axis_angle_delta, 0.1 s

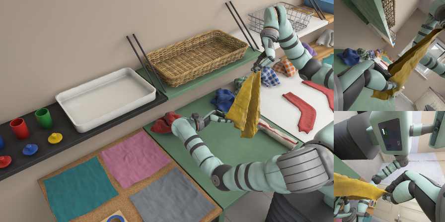R 436 -3 441, 24 56 -79, -91 41 2, 0, tips 10 33 104, 16 40 105, 2 38 105. L 468 66 211, -83 -56 -3, -56 83 1, 0, tips 12 -33 105, 20 -37 104, 2 -39 105. Base. Camera -129 776 1028, 63 -43 -65, -58 -81 -4

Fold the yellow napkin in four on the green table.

right position: 0.0 -0.3 -0.2; rotation: -0.25 0.28 -0.93 8.6; gripper: 0.0; thumb: 0.4 1.5 -0.6; index: 0.0 -0.8 -0.3; middle: 0.1 -0.4 -0.2
left position: -0.1 0.5 0.2; rotation: 0.37 -0.52 0.77 3.2; thumb: 0.2 -1.9 -0.7; index: -0.4 0.7 -0.4; middle: 0.1 0.4 -0.2
base: 0.0 0.0 0.0
